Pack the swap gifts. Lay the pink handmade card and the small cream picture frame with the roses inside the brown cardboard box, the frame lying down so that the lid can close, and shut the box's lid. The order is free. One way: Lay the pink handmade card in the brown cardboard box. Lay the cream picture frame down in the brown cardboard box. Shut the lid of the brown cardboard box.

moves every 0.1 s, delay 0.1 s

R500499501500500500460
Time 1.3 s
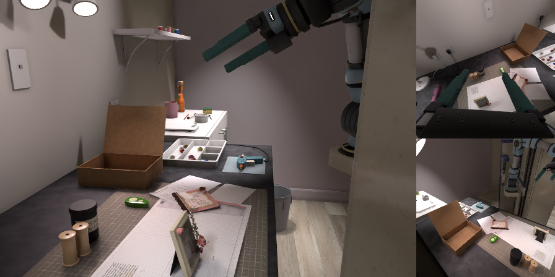C515 R499504414419549532549527583080e588451473

R499505504498500498460
R497515509495501496460
R494526515492501493464
R491536520490502489500
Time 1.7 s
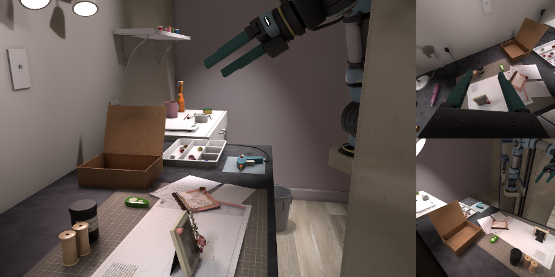C515 R498508417421554530551529581055e589451474

R490541524488502487500
R489543525487503487500
R490544526487503487500
R489546526487504486500
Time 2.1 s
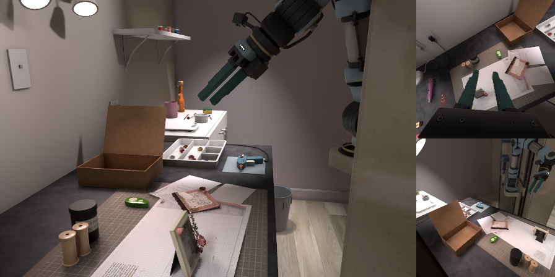C515 R493526427434572521559533574032e589450479

R489546526488504487500
R489546526489505487500
R490545527489505487500
R489544527489506488500
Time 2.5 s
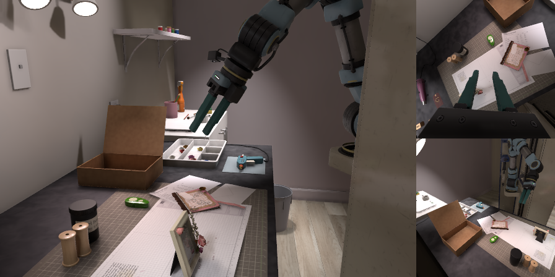C515 R489546438451586511570532563032e582452485

R489544527491506488500
R489544526492507488500
R489544527492507488500e462522527
R490543527493507488500
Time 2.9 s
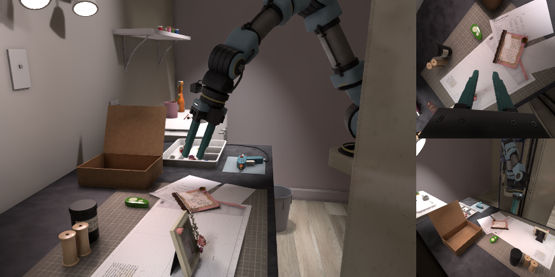C515 R484566450468595503582526552032e569458493

R490541526494508489500
R490539524494508490500
R492531520496506491500
R495523515497504494500
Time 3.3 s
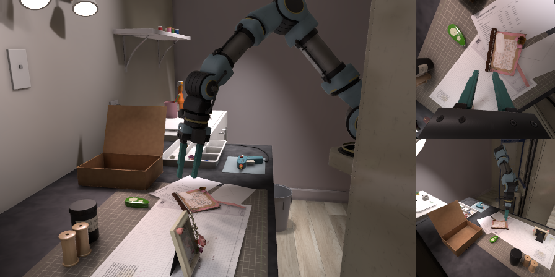C515 R480584461484599497590516540032e554469504

R497512508498503497500
hold
hold
hold
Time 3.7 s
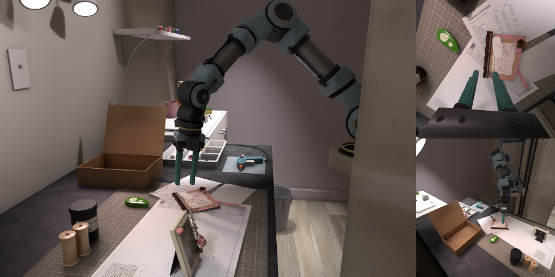C515 R479589464488599495592513536032e548475508

hold
hold
R501498500
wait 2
R500500500
R500504499501500497500
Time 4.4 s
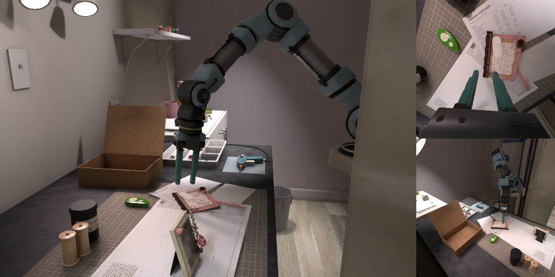C515 R479589464488599495592513536032e549474508

R499510498503499494500
R499516497504499492500
R499518497504500491500
R499520496503500491500
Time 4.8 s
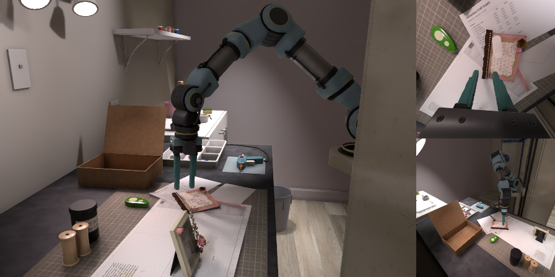C515 R478593463496600498593505538032e543479506

R498521497503500492500
R499518499502500495500
R500513500
R500506501
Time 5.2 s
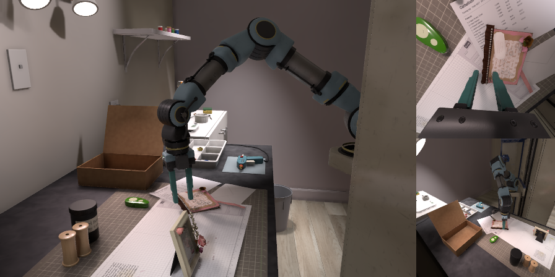C515 R478602462507600503592492537032e535488504

hold
hold
hold
R501501500
R500503500
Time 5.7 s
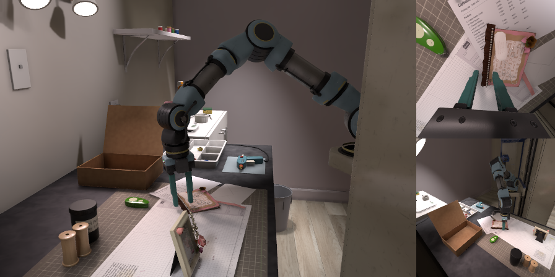C515 R478604462507600503592493537032e534489504

R500504500
R500504500
R501504500
R501505500
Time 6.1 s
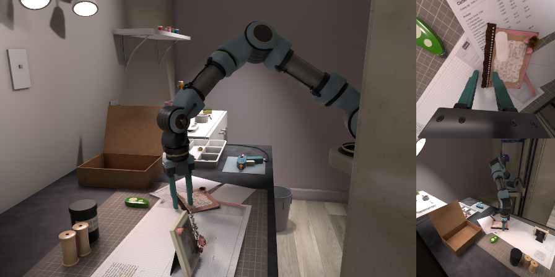C515 R477606462507600503592493537032e534490503

R501505500
R501499500
hold
hold
hold
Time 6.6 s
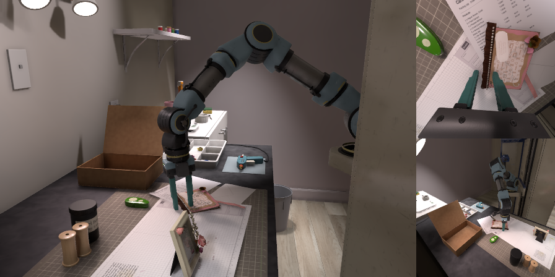C515 R478606462507600503592493537032e533491503

hold
hold
R500499500500500500479
hold
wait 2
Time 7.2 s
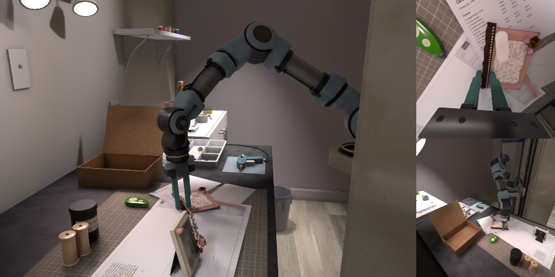C515 R478606462507600503592493537016e533491503

hold
hold
R501488500500500500495
R501475500
R500461500
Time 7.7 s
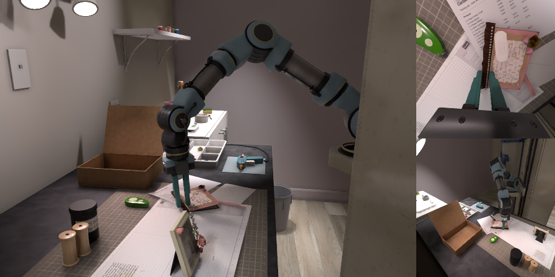C515 R478603462507600503592493537016e534490503

R500453500501500499500
R501450499
R501455499
R501465500
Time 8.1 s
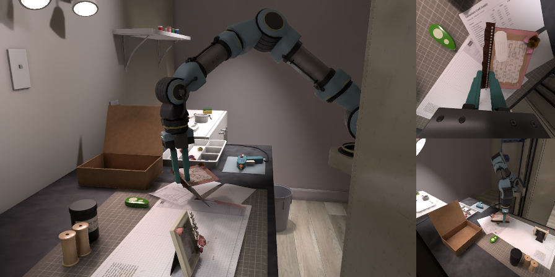C515 R477584462507600503592492537016e540482503

R501477500
R500488500
hold
hold
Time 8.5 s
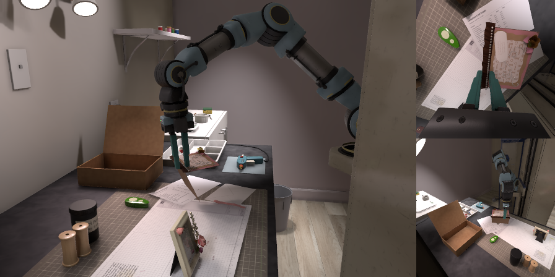C515 R477575462508600503592492537016e544478503

hold
hold
hold
R501500501
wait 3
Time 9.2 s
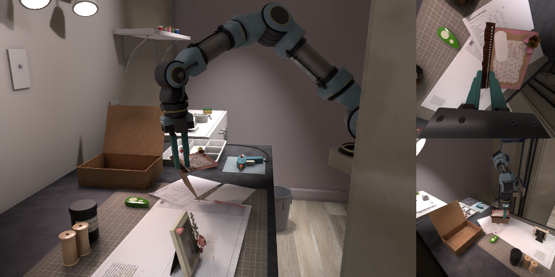C515 R477576462508600503592492537016e544478503

R494497508500502502500
R487494516499505504500
R479492526499509505500
R474490531499512506500
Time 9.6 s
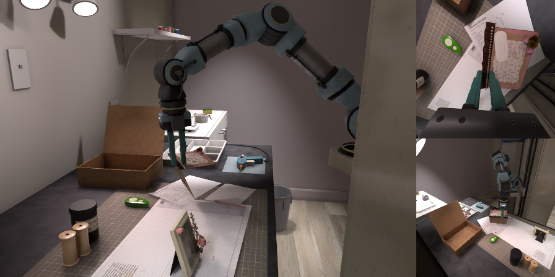C515 R474574466504600502594495532016e545477505

R471489536499513507500
R470488537500513508500e501504516
R470489538500513508500e499507519
R469489538499513508500e499507516
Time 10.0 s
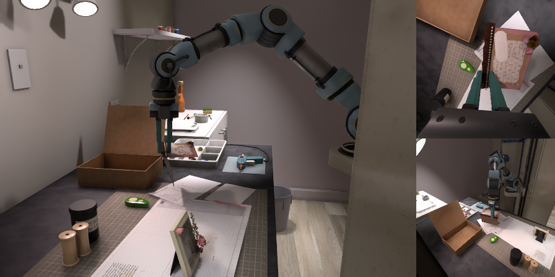C515 R461570482494600502599505514016e545478510

R469488538499513508500e499506511
R470488537499513508500
R472489535500512507500
R475490531500511507500
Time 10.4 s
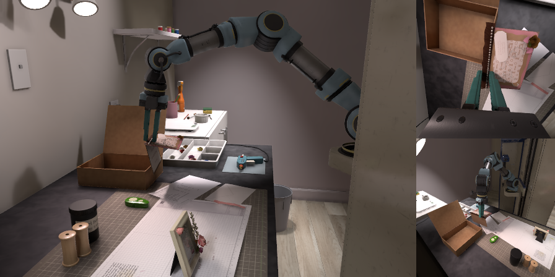C515 R448565498484599502598517494016e544481516

R482492523500508505500
R488494516500505504500
R494497507500503502500
hold
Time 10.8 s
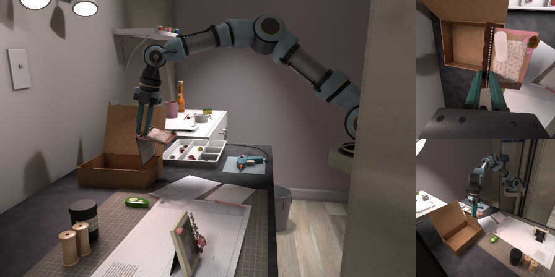C515 R441563508477597504596523484016e543484518

R501499500
hold
hold
hold
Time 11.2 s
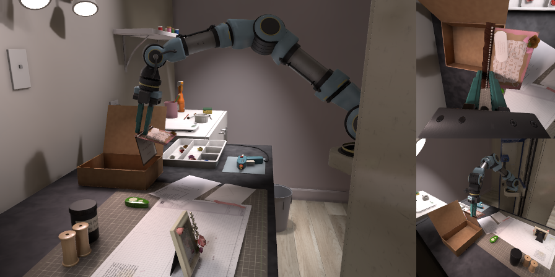C515 R441563508477597504596523483016e543484518

hold
R501498499
hold
hold
hold
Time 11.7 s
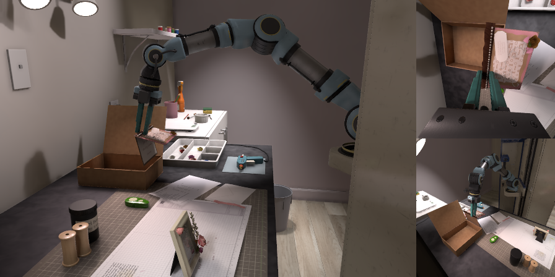C515 R441562508477597504596523483016e543484518

R497511501500500499500
R493523503500500498500
R489534506499500497500
R485537507499500497500
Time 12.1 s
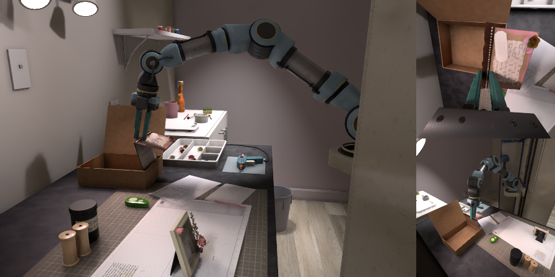C515 R439569508480598504596521483016e540487518

R475532507
R466522506
R463517507500500500500
R466518506
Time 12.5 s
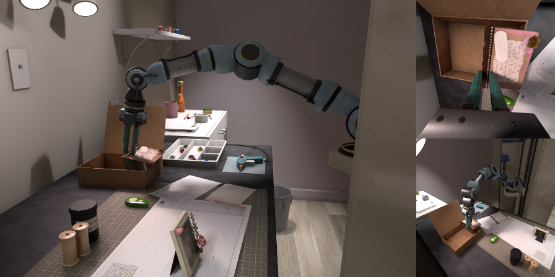C515 R427582511482598503597518483016e529504516

R476522505
R485525503
R493524502500501501500
R500522501
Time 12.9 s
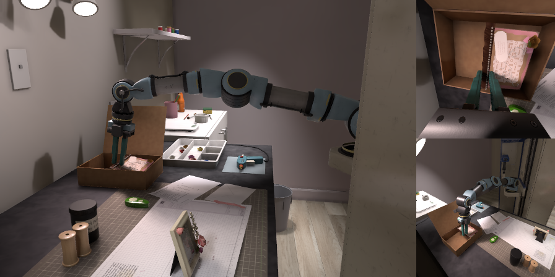C515 R418592513483598503597518484016e519525508

R503516500
R503510500
hold
R501500500
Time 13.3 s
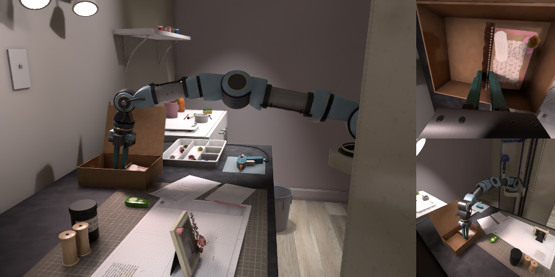C515 R418599513482598503597518483016e519526510

hold
hold
R501499499500500500530
hold
R500498500
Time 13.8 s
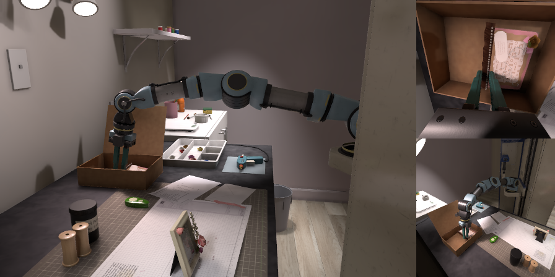C515 R418599513482598503597518483016e519526511

hold
hold
R501499500
hold
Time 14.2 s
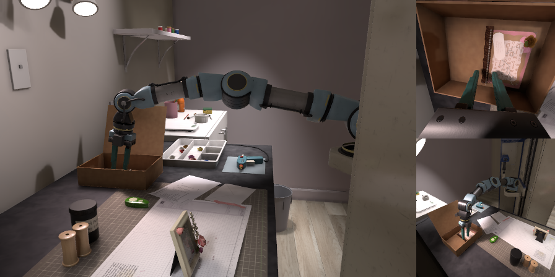C515 R418599513482598503597518483034e519526510

hold
hold
hold
R500492499499500501500
R499480497497501504500
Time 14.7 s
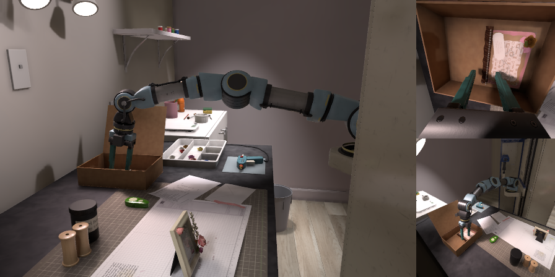C515 R418599513482598503597518483046e519526510

R498466494495503507500
R498454493493504509500
R500448486492504510500e520461520
R505450478492503510500
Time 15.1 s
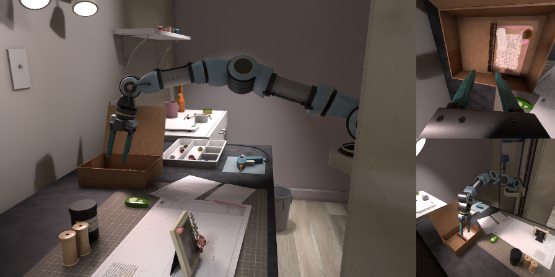C515 R417583510471596496593527477046e524515516

R513461467494502507500
R522476459497502504500
R527489454
R529493452499500501500
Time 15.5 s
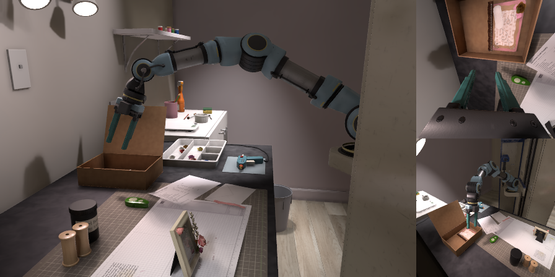C515 R424570495462592491590534471046e534497519

R529495452
R530495451498500499500
R530496451497500497500
R530497452496499496500
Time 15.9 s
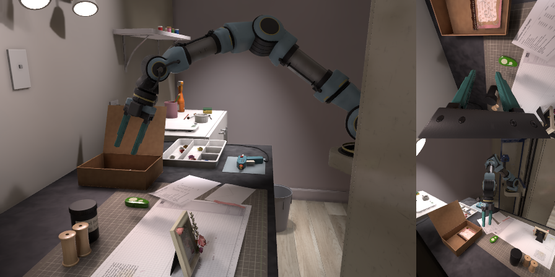C515 R436568474462592489590533470046e540485513

R531497451496499494500
R531498451495499492500
R531499450494499491500
R532499451493498490500
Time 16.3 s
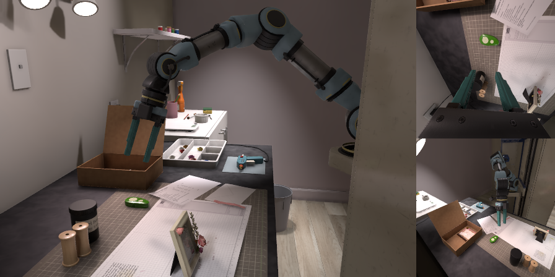C515 R449567453471594482593523470046e543480507

R532499451492498489500e492507493
R533500450492498487500e488513496
R532500451492498487500e486515494
R532500451491498486500e483519495
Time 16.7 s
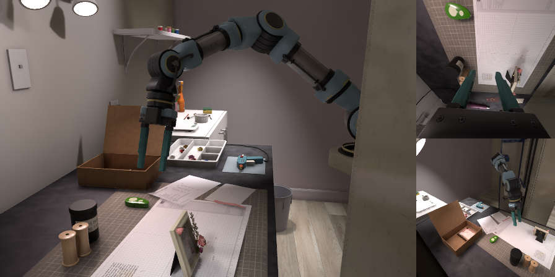C515 R462567431488595471596503471046e540483503

R532500451491498486500e481523496
R530500454491498486500e482524494
R526500462492498488500e483524496
R519500472494498491500e486521498
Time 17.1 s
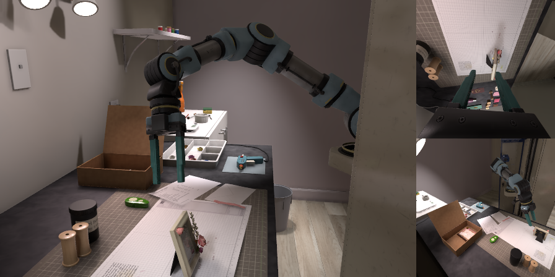C515 R475568410508591459595480474046e533491501

R511499485496499495500
hold
hold
hold
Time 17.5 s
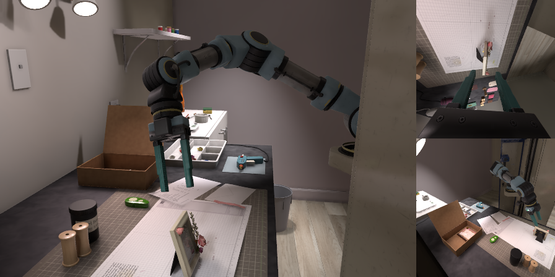C515 R479568404514588455593473476046e529497500

hold
hold
hold
R500499501
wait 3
R501508495
R502518490
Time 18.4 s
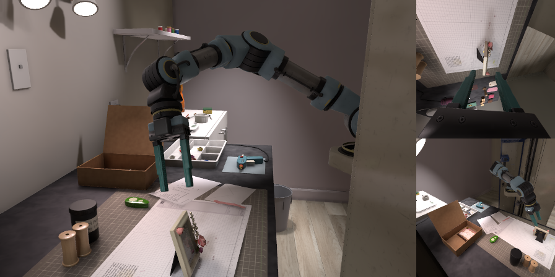C515 R479568404514588455593473476046e529497500

R502524486
R503525485
R503524487
R504521489
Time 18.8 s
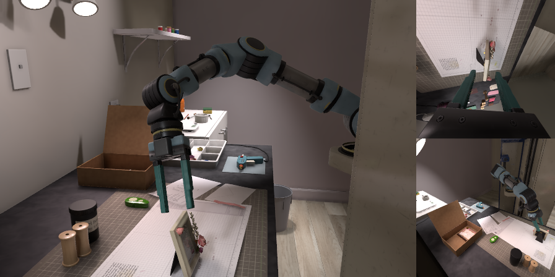C515 R480579399514588455593473476046e526501497

R503517491
R503513493
R502507496
hold
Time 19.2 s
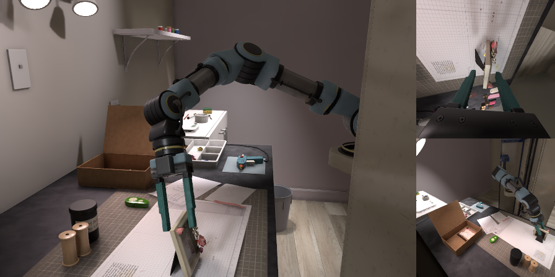C515 R481586395514588455593473477046e524505494

R500499500
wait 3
R500499501500501500463
hold
R501499500500500500500
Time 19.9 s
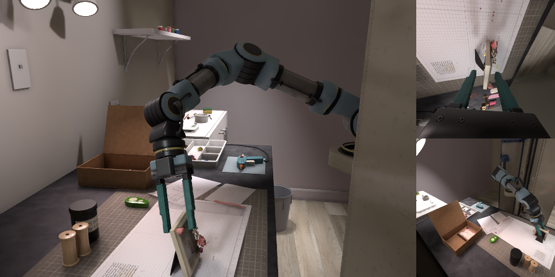C515 R481586395514588455593473476039e524505493

R501499500
hold
hold
hold
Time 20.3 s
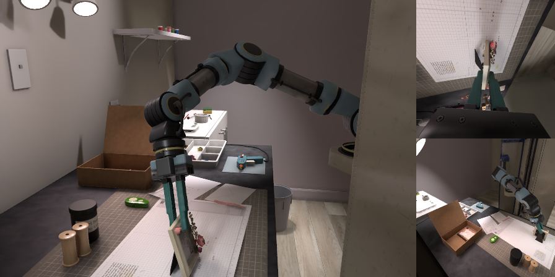C515 R481586395514588455593473476012e524505493

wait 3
R500487500
R500474501500499500500
R498463507501495501500
R495462514503490503500
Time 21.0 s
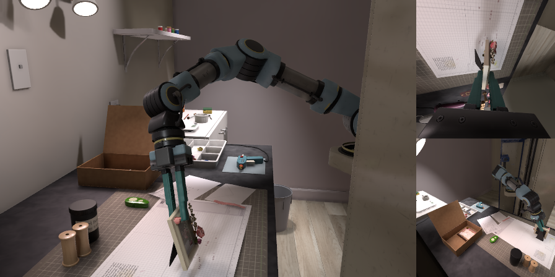C515 R481579395514588455594473477012e525503493

R492473520504486504500
R490488524504484505500
R489495526504482505500
R489496525504482505500
